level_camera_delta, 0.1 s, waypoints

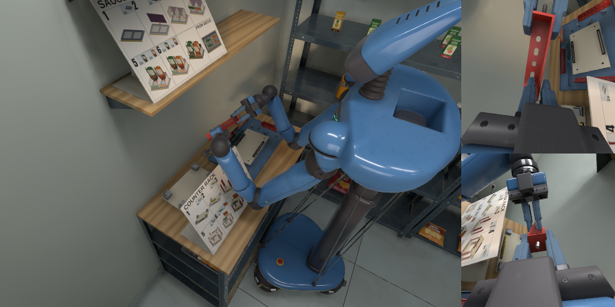R 40 760 942, -74 23 -63, -54 -75 38, 28. L -29 798 889, -2 46 89, 55 75 -38, 13. Base. Camera 1984, 2 73 69, 100 -2 0

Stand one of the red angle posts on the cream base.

R501500500499499500472 L501501500499500499500 B501499500
